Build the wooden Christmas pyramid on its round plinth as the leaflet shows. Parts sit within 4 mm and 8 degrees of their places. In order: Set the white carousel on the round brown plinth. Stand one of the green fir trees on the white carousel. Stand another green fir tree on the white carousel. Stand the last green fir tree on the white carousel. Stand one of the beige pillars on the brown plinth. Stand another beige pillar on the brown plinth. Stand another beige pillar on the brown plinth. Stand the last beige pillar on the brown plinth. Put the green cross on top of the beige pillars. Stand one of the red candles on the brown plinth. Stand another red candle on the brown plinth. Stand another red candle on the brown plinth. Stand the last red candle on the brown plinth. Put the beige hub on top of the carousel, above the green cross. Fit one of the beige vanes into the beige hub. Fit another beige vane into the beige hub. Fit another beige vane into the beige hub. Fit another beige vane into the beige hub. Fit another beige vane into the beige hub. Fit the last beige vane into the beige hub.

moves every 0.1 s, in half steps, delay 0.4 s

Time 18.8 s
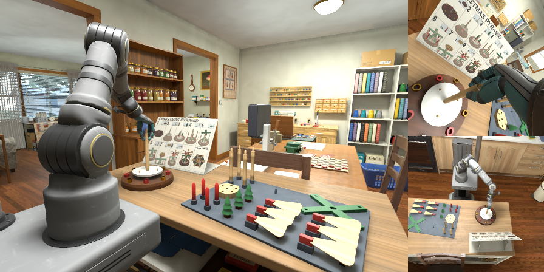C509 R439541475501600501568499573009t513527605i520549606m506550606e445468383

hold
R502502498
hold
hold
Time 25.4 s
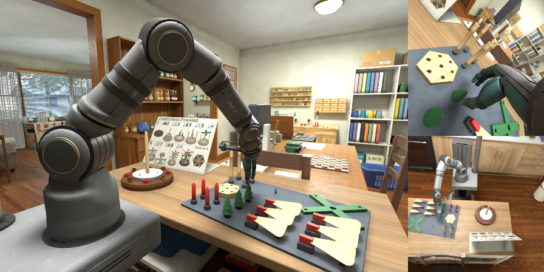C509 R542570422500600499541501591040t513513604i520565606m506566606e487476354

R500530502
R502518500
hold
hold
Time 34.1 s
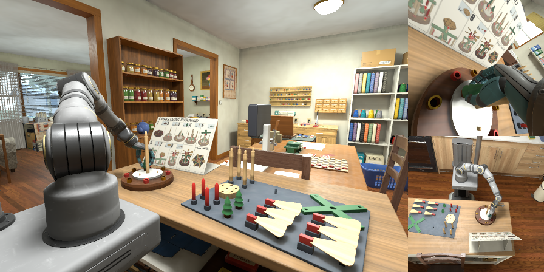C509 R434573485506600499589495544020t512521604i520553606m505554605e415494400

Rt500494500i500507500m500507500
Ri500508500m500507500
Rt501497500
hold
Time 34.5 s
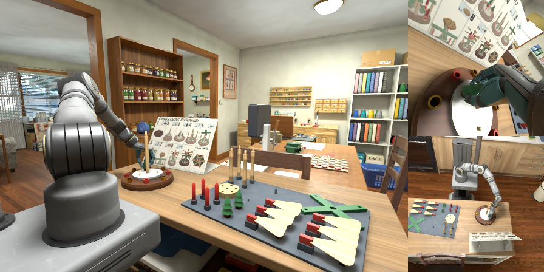C509 R434573485506600499589495544024t512519604i520555606m505556605e415494400

hold
hold
hold
hold
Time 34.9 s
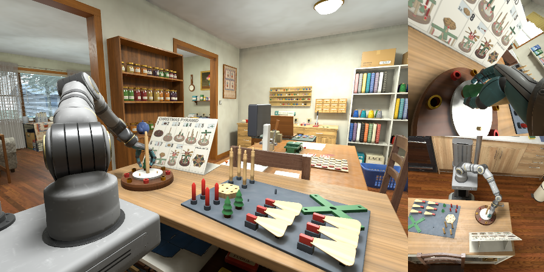C509 R434573485506600499589495544036t513514604i520564606m505563606e415494400

R500484500t500501500
R500468500
R502448498
R504434499t500498500i500502500m500502500
R512414502
R525400509500498502500
R557404520500494502500
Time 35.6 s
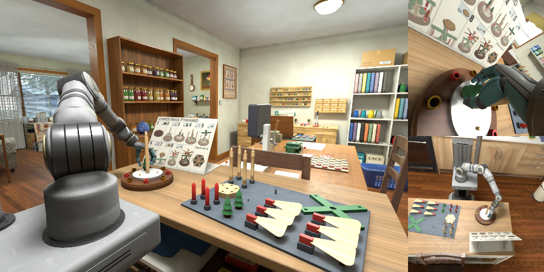C509 R434570485506600499589495544036t513515604i520564606m505563606e415492399

R588422528500488502500
R614448531500482500500
R629468528500478500500
R635482521500474502500
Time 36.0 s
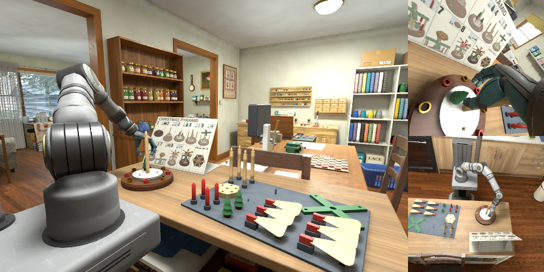C509 R436556486506600499589495545039t513513604i520565606m505565606e419486397

R638492511502474502500
R637498497502472502500
R638502484502472502500
R633504469500472502500
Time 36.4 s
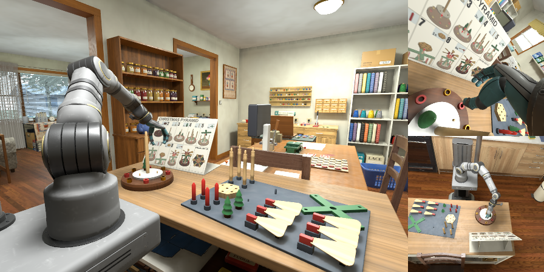C509 R455547490505600499584496554040t513513604i520566606m505565606e429482398

R631504455500474502500
R624504439500474502500
R616502427502472502500
R607502415502472502500
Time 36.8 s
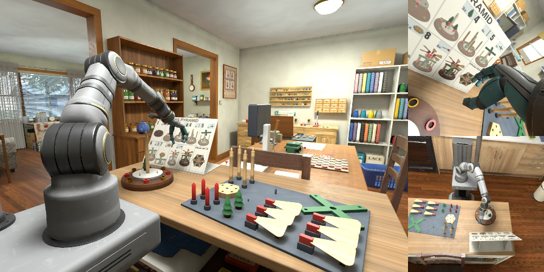C509 R478547490504600500574497567040t513513604i520566606m505565606e442479397

R598502405500472502500
R590504396500472502500
R583504390500472502500
R574504384500472502500
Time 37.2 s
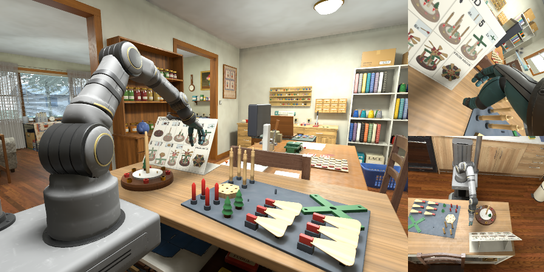C509 R498548480503600500563498578040t513513604i520566606m505565606e454473389

R569502379498472502500
R561504376498472502500
R558506373498472502500
R550512371498472502500
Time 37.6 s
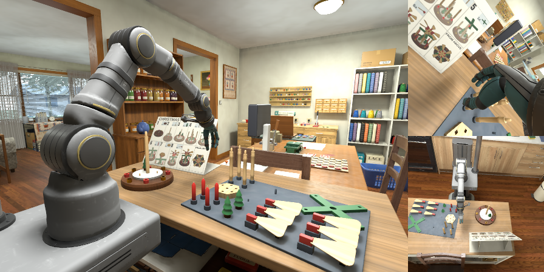C509 R514548460501600501547498588040t513513604i520566606m505565606e465469376

R546516370498472502500
R542526370500474502500
R537534373500478502500
R530548388500484502500
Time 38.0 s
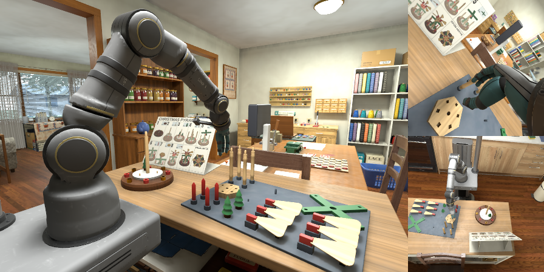C509 R524549439501600500533500595040t513513604i520566606m505565606e471467362

R522556409498488500500
R514556440
R509546467
R502532488
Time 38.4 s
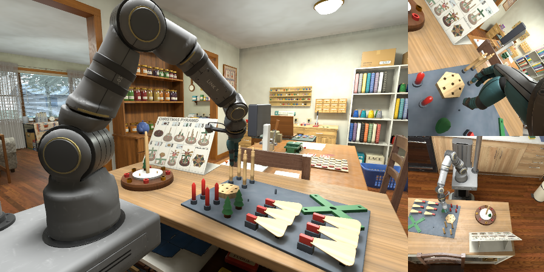C509 R529554420500600500521500598040t513513604i520566606m505565606e474467351

R500520498
R500512500
hold
R502504500
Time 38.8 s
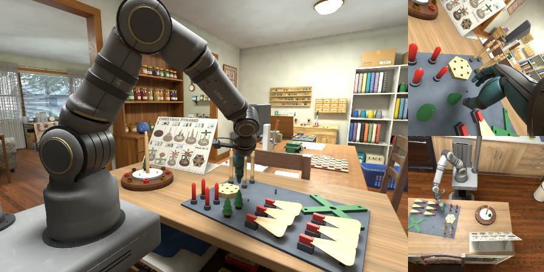C509 R532562410500600500517500599040t513513604i520566606m505565606e479470348

hold
hold
hold
hold
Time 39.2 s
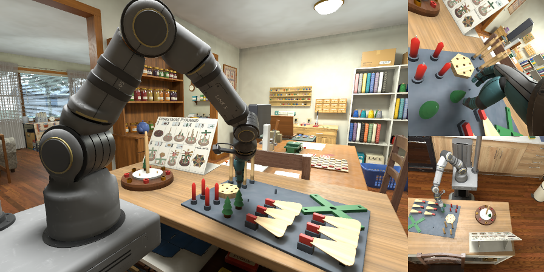C509 R531565409500600500517500599040t513513604i520566606m505565606e479470348

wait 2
R500510502
R498524502
R498544502
R500558502
R500560500
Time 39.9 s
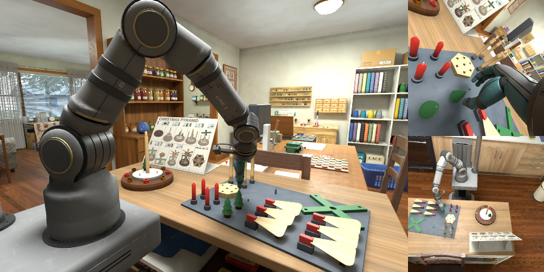C509 R532566409500600500517501599040t513513604i520566606m505565606e480470348

R502554500
R500542500
R500532500
R500520502
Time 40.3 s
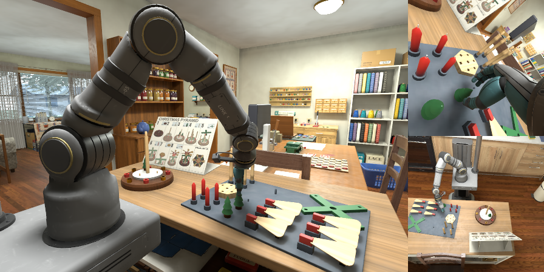C509 R531574410500600500517501599040t513513604i520566606m505565606e485474347

hold
hold
hold
Rt500503500i500496500m500497500
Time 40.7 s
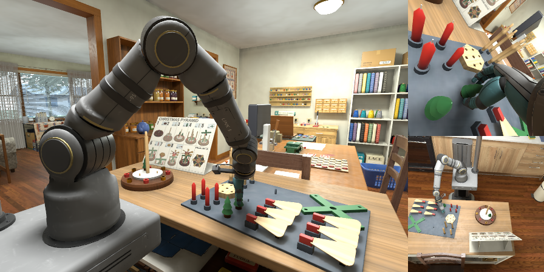C509 R531580410500600500517500599040t513513604i520566606m505565606e489478346

Rt500505500i500494500m500494500
Rt500505500i500494500
Rt500505500i500493500m500494500
Rt500504500i500493500m500494500
Rt500504500i500493500m500494500
Rt500504500i500493500m500494500
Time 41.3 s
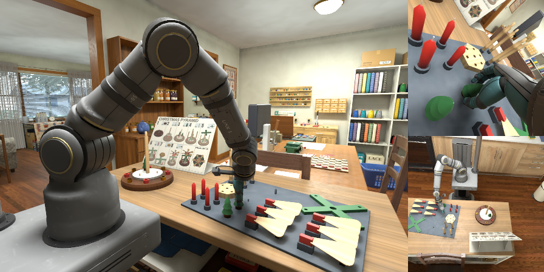C509 R531580410500600500517501599031t513517604i520560606m505561606e489478346

Rt500502500i500497499m500494499
Ri500497499m500498499
Rt500507498i499496498m500497498
R500500498i499496499
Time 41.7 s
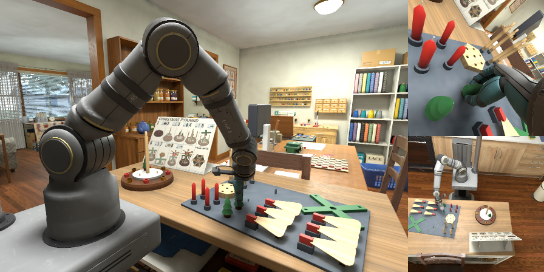C509 R531580410500600500517500599022t513520605i520554606m505555606e489478346

hold
Rt501505499
hold
hold
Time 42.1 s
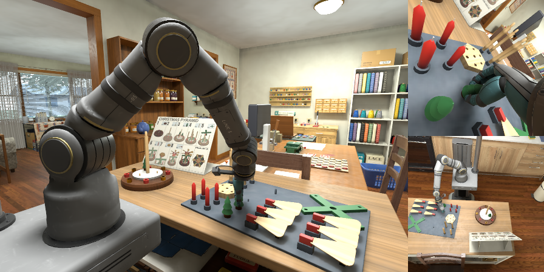C509 R531580410500600500517500599020t513521604i520553605m505554605e489478346

R500484500
R500466500
R496440501500502500500
R489420506500506500500
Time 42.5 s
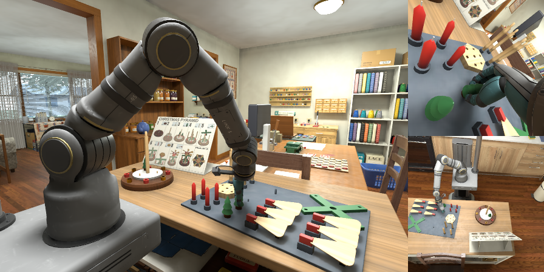C509 R531580410500600500517500599020t513521604i520553606m505554605e489478346

R470406518500516498500
R449402531500528498500
R426418542502538498500
R413440550502544500500
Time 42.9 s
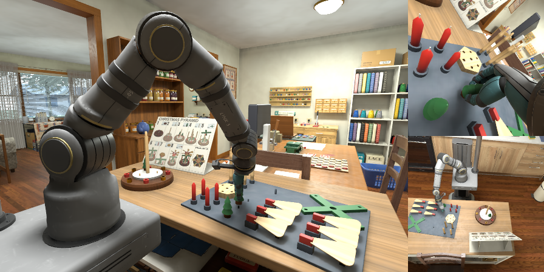C509 R531572410500600500518500598019t513521604i520553606m505554605e484473347

R404468554502546500500
R406488555500544500500
R420498543500536498500
R442502533500526500500
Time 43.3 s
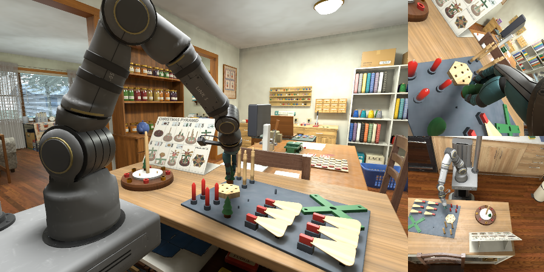C509 R520558416501600500536499593019t513521604i520553606m505554605e465463352

R461502523502520500500
R467502520500516500500
R467502520500516500500
R467502520500516500500
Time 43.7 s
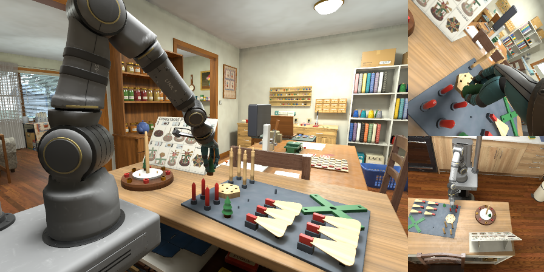C509 R506556424502600500556499583019t513521604i520553606m505554605e452460356

R463504521500518500500
R454504528500522500500
R446504534500526498500
R439504539502530498500
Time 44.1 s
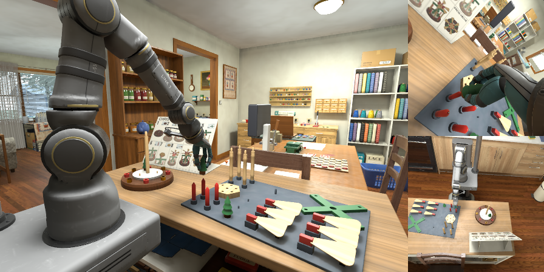C509 R500557427502600500563499577019t513521604i520553606m505554605e449460357

R426506546503536496500
R410508552502542498500e503508545
R399510557500548498500
R394510561500548498500
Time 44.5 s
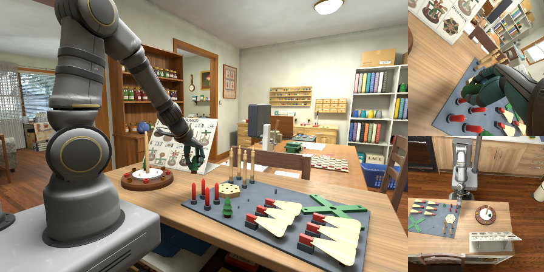C509 R491557432503600499573499568019t513521604i520553606m505554605e448460359

R394510561500548498500
R395510559500548498500
R395510559500548498500
R395510559498548498500
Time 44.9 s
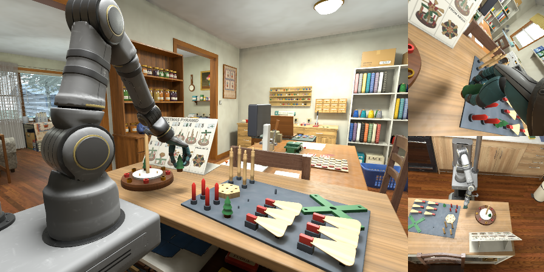C509 R476559442504600499588497547019t513521604i520553606m505554605e449462368

R394510561498546498500
R394510561498544500500
R397510557500536500500
R406508553500526500500
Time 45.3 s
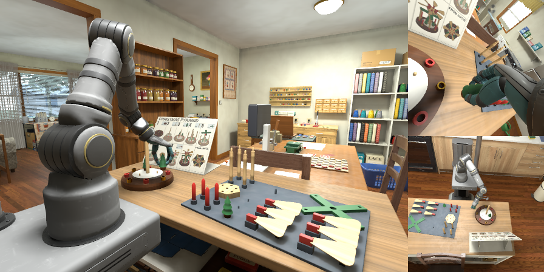C509 R458561452505600498598496520019t513521604i520553606m505553605e449469384

R427506541500514500500
R451504529
R475506515502502500500
R491508506
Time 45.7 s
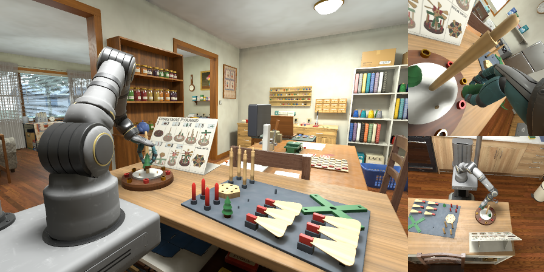C509 R438563463505600496600495497019t513521604i520553606m505553605e442481399

R500508500
hold
R502502498
R502500500
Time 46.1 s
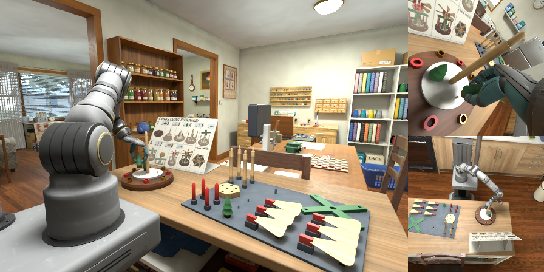C509 R433564466505600496600495495019t513521604i520553606m505553605e438486403

hold
hold
hold
hold
hold
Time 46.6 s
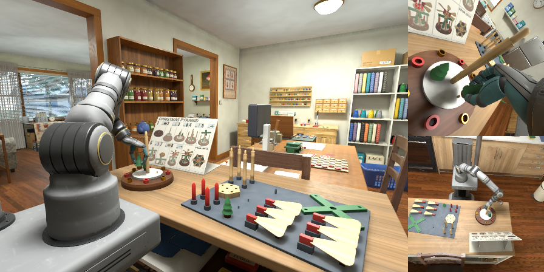C509 R433565466505600496600495495019t513521604i520553606m505553605e438487403

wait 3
R502502498
R502506498
R503510496
R503512496
R503512496502502500500
R502512498
R502512498e505510507
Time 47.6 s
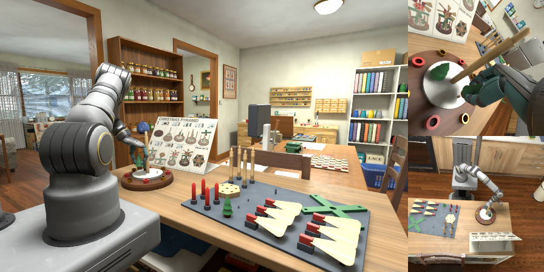C509 R433565466505600496600495495019t513521604i520553606m505553605e438487404

R502512500500500500500
R502514498
R502512498
R500512498
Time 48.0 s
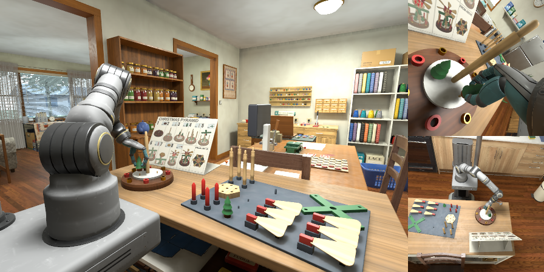C509 R433568466505600497600495494019t513521604i520553606m505553605e438488404

R500512500
R502514500
R502514500
R502510498
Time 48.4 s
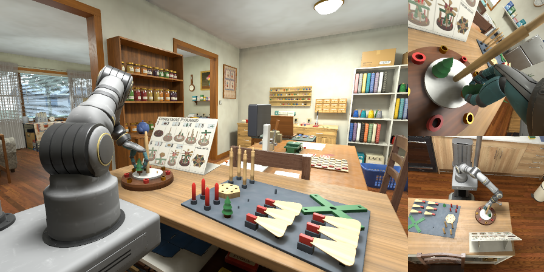C509 R433570466505600497600495494019t513521604i520553606m505553605e439489405

hold
hold
hold
Rt500504499i500497499m500499500
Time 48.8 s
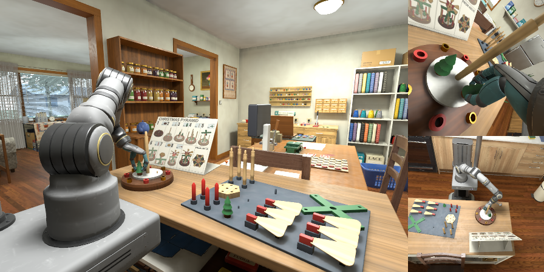C509 R433572466505600497600495494019t513521604i520553606m505553605e439490406

Rt500501500i500499500
Rt500499500i500501500m500501500
Rt500499500i500502500
Rt500498500i500502500m500502500
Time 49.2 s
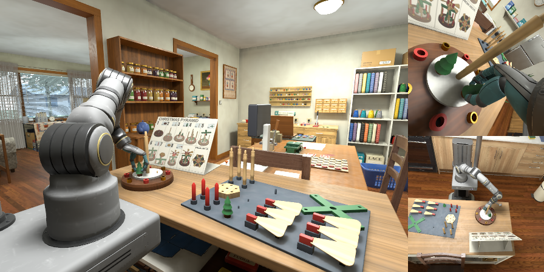C509 R433573466505600497600495494019t513521604i520553606m505554605e439490406

Rt500497500i500503500m500503500
Rt500494500i500507500m500507500
Ri499509500m500508500
Rt500498500
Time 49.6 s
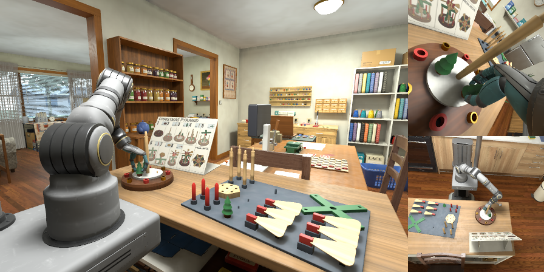C509 R433573466505600497600495494022t513520604i521554606m505555605e439490406

hold
hold
hold
hold
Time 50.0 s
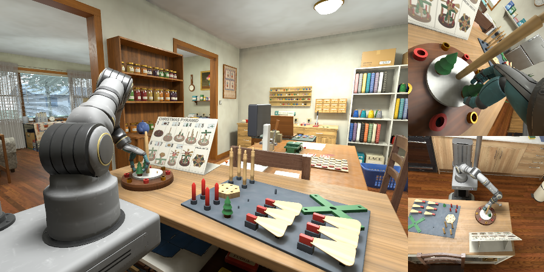C509 R433573466505600497600495494035t513515604i520563606m505562605e439490406

hold
R502486500
R502468500
R502448498
R504434499t500498500i500502499m500502500
R511412498500498500500
R525398499500494500500
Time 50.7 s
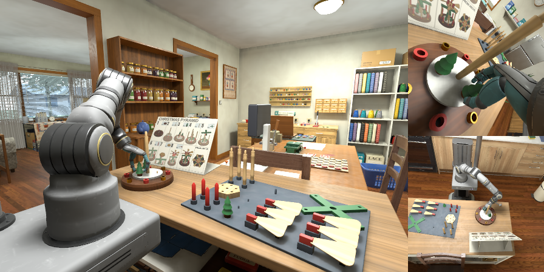C509 R433572466505600497600495494036t513515604i520564606m505564605e439489405

R555406492500482500500
R586426488500470500500
R604456482500462500500
R606478478500456502500e547440426
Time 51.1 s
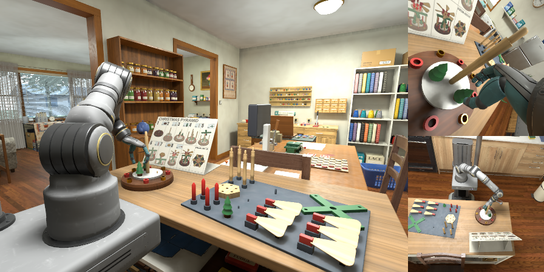C509 R434560466505600497600495495039t513514604i520566605m505565605e440483401

R601494473500454502500e541448427
R600502471502454502500
R597506464502454500500
R596510460500454502500
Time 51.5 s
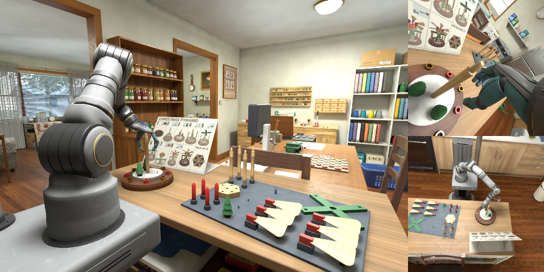C509 R447548464505600498599495511040t513514604i520566605m505565605e446472389

R592510455500452502500
R591510451500454502500
R588510448502454502500
R585510443500454502500
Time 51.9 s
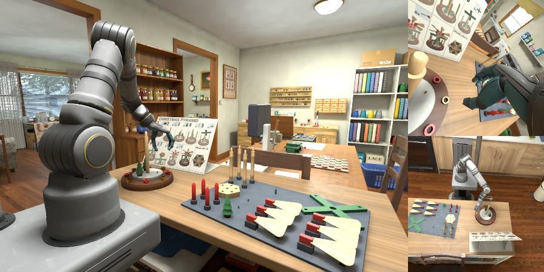C509 R464549459504600500592496538040t513514604i520566605m505565605e451465376

R581510441500452502500
R577510440500454502500
R566508446500460502500
R552506455500468500500
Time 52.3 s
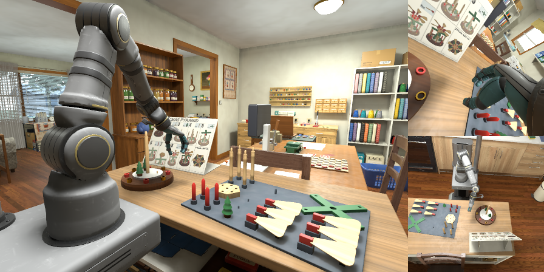C509 R480551449503600501576497564040t513514604i520566605m505565605e450461365

R542504461500474500500
R538504465500476500500
R540504461500476500500
R540504461500474500500
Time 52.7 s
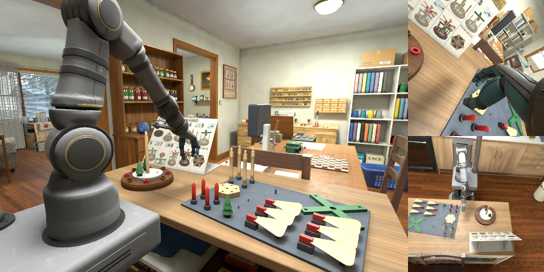C509 R492553439501600501559498581040t513514604i520566605m505565605e450460359

R541506459500472500500
R542506451500468500500
R550506441500462500500
R557508428500456500500e544508474
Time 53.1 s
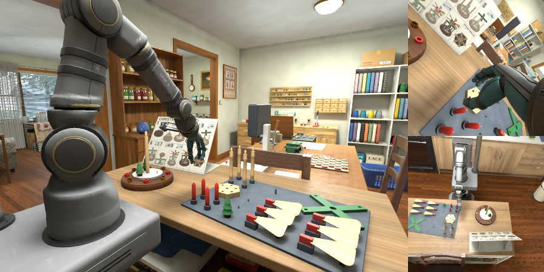C509 R498553433501600501547499588040t513514604i520566605m505565605e451460357

R558510422500454502500
R560514414498452502500
R559516410498452502500
R555522407498458500500
